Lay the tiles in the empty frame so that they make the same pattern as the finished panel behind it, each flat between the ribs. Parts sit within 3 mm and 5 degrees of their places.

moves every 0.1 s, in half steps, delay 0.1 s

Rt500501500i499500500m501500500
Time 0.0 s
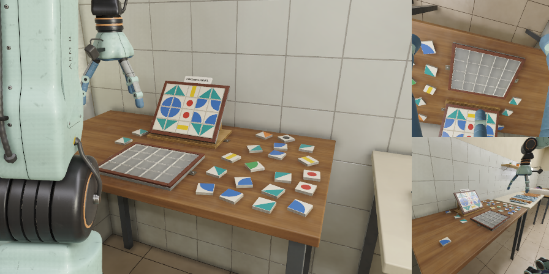C522 R451544435500600500424500565142t500418647i571541647m429541647e461461350

R508506507500502500500t500512500i490494500m510494500
R519516516500504500500
R538530531500508500500t500510499i491495499m509495499
R559546548500514500500t500507499i491495499m509495499
R573556560500518500500t500506500i490494500m510494500
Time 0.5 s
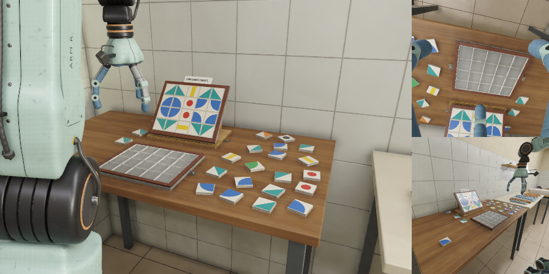C522 R457549440500600500427500568121t500432647i559534647m441534647e460462355

R578562564502518499500t500505500i490494500m510494500
R578562564502518499500t500506500i489494500m511494500
R581562564502518499500t500507500i490494500m510494500
R581562564502518499500t500508500i490494500m510494500
R580564567500518497500t500509500i491495500m509495500
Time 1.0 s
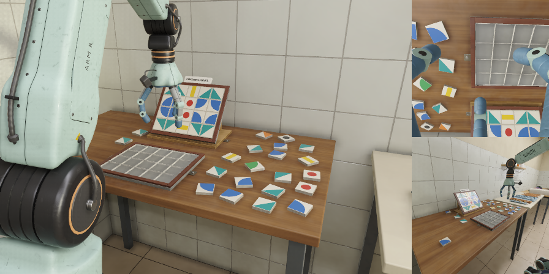C522 R479566457499600499440500580089t500442646i543525647m457525647e464468376

R579564566500518497500t500509500i496498500m504498500
R582564566502518499500t500509500i497498500m503498500
R581562564503518498500t500502500i499499500m501499500
R579562566503520498500t500507500i488493498m512493498
R580564567502520499500t500505500i499499500m501499500
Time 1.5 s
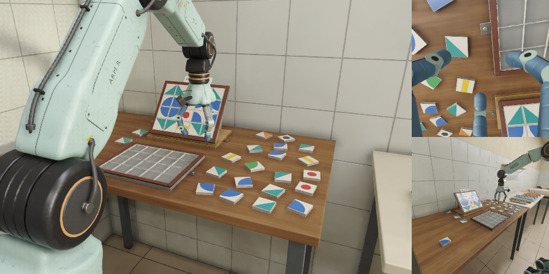C522 R501583475500600499455500589072t500453647i536521647m464521647e475483398

R582566569502518499500t500505500
R578566564502518499500
R572566559502516499500
R554558545502512499500i501501500m499501500
R530546527502508499500
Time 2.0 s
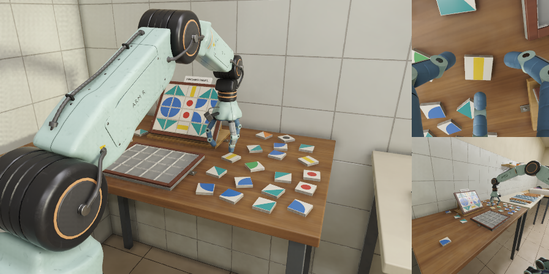C522 R521601491499600499470501595066t500458647i535520647m465520647e487508415

R512526513
hold
hold
R500504500502500499500
R498520501503500498500
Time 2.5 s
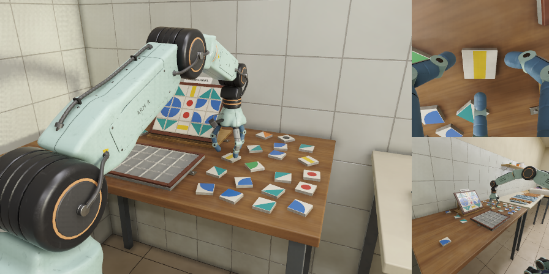C522 R524606494500600500472500596067t500459647i536521647m464521647e489517419

R497534500503500498500
R497532500
R500520500
R500510500
hold
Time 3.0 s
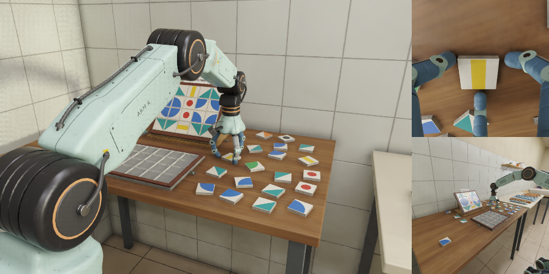C522 R524612494501600502472499596067t500459646i536521646m464521647e489517419

hold
Rt500512500i490494500m510494500
hold
Rt500512500i490494500m511494500
Rt500501500i500499500m501500500
Rt500504498i495497498m505497498
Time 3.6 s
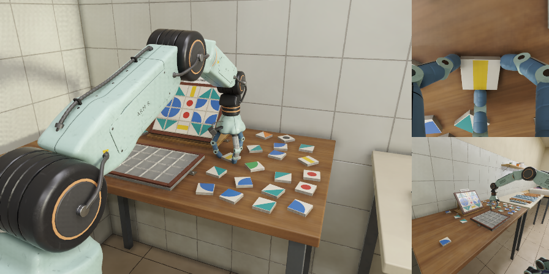C522 R524611494501600501472499596053t500465647i530518647m471517647e489518419

Rt500506498i494496498m506496497
hold
Rt500506499
Rm504498499
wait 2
R501488502
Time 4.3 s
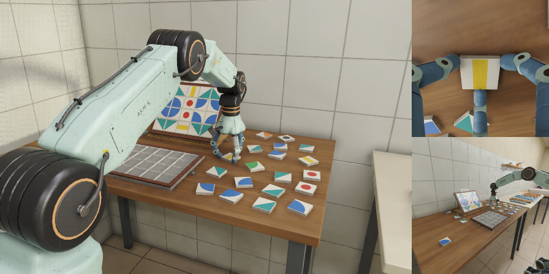C522 R524612494501600501472499596052t500465646i530517646m472516646e489518419

R492468503
R455452506502492499500m504497499
R413452510500484500500
R382468516500480500500
R369488518498478501500i494495499
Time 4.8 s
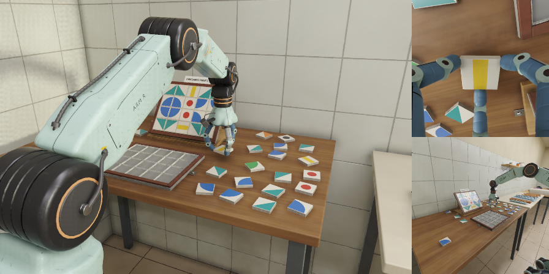C522 R514603495501600502466499594052t500465647i530518646m472516646e484511418

R368498517498478501500
R366500518498478501500
R372500516498478501500
R379502516498478501500
R414502512498484501500
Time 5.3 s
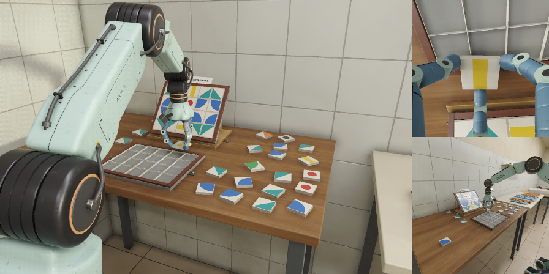C522 R478602500501600501447500585052t500465647i530517647m472516646e468505420

R450502507500492500500
R477500502501496502500
R491498502
hold
R500500500
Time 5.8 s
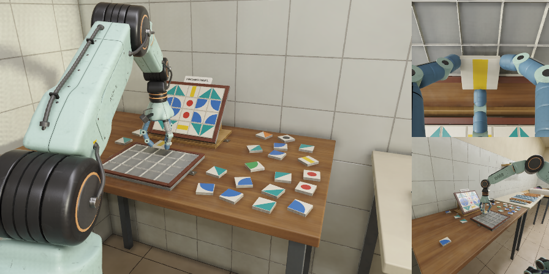C522 R465602502500600501441500580052t500465647i530517647m472516646e461505421

hold
hold
R502516499500498500500
R502528499
R500528500
R500518500
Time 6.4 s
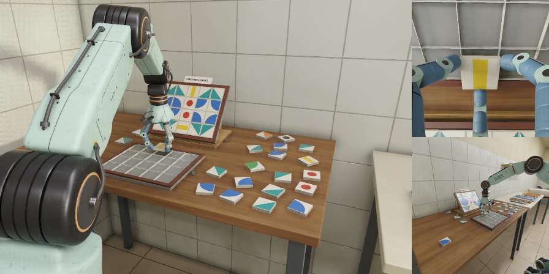C522 R465605502500600500440500580052t500465647i530517647m472516646e462506422

hold
Ri495494498
hold
hold
Rt500503499i497498499m502499499
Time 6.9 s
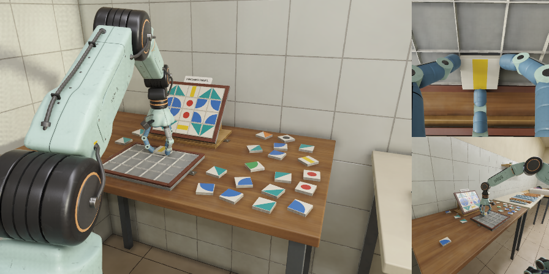C522 R465607502500600500440500580052t500465647i530517647m472516646e462507422

Rt500501500i500501500m499500500
Rt500498500i502501500m498501500
Rt500496500i504502500m496502500
Rt500493500i506503500m493504500
Rt500496500i504502500
